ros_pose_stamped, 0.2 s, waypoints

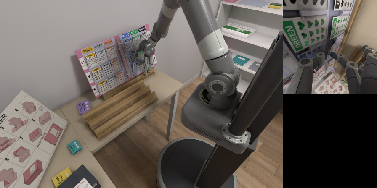R 634 -143 934, 49 28 -83, -87 13 -47, 2, tips 0 -14 176, 30 105 171, 0 11 179, -30 106 170. Base. Camera 8 639 1558, 44 -58 -68, -81 -59 -3
pose: {position: {x: 0.6335, y: -0.1426, z: 0.9341}, orientation: {x: -0.654, y: 0.698, z: -0.069, w: 0.284}}
gripper: {position: 0.0017}
thumb: {thumb_x: 0.0000, thumb_y: -0.0141, thumb_z: 0.1763}
index: {index_x: 0.0303, index_y: 0.1050, index_z: 0.1711}
middle: {middle_x: 0.0000, middle_y: 0.0109, middle_z: 0.1786}
ring: {ring_x: -0.0303, ring_y: 0.1059, ring_z: 0.1704}
base: {forward: 0.0000, left: 0.0000, turn_left: 0.000}

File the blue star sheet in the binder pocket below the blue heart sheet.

pose: {position: {x: 0.6330, y: -0.1425, z: 0.9341}, orientation: {x: -0.654, y: 0.697, z: -0.069, w: 0.285}}
gripper: {position: 0.0081}
thumb: {thumb_x: 0.0000, thumb_y: -0.0181, thumb_z: 0.1763}
middle: {middle_x: 0.0000, middle_y: 0.0149, middle_z: 0.1786}
ring: {ring_x: -0.0303, ring_y: 0.1056, ring_z: 0.1705}
